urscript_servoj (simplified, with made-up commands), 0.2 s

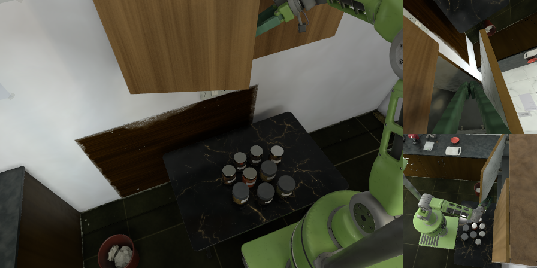R joints 8 19 84 57 70 -91, 726 157 1538, 34 75 -57, -91 41 0, 0. Torso joints 200. Camera 6 490 2066, 58 -15 -80, -34 -94 -6
servoj([0.1461, 0.3240, 1.4674, 0.9946, 1.2169, -1.5967])
rq_move(255)
set_torso([0.200])

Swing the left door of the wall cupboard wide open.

servoj([0.1436, 0.3146, 1.4801, 0.9956, 1.2199, -1.6037])
rq_move(254)
